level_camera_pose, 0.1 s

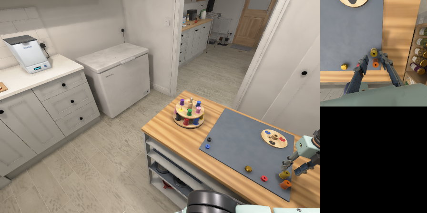R 584 617 292, 0 100 -1, 92 -1 -40, 41. Base. Camera 1582, 0 65 76, 100 0 0
R646654323500600499592499460041 B500500500

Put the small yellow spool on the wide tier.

R646657323
